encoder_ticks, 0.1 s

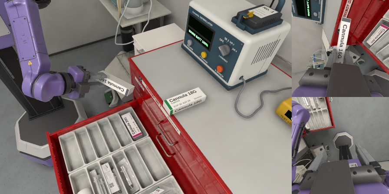R joints 137 13 83 77 86 131 -161, 419 -1 1186, 0 0 -100, 0 -100 0, 94. L joints 129 -3 9 84 -23 -106 86, 515 344 929, -25 83 -50, 16 -48 -86, 27. Torso joints 670. Camera 1047 257 1436, -58 29 -76, 46 89 -2
3605,2198,2990,2920,3031,3537,211,94,3519,2016,2151,3003,1791,845,3024,27,670

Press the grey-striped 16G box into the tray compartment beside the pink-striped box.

3605,2198,2990,2922,3031,3536,212,94,3576,2135,2217,3126,1629,1052,2985,25,671
